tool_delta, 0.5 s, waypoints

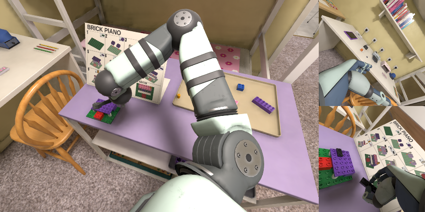R -154 504 402, -4 100 6, -19 -7 98, 5, tips 15 26 91, 15 49 92, 6 38 53, -8 35 48. L -505 332 37, -16 -9 98, 94 -31 12, 81, tips 13 10 103, 18 -89 104, 3 -89 105, -11 -90 102. Base. Head -47 53. Camera 589, 0 80 60, 100 0 0

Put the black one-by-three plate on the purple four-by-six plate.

R561510504504497544495t501507497i501493497m500500500r500499501 L500500500500500500500 B500500500 E501500
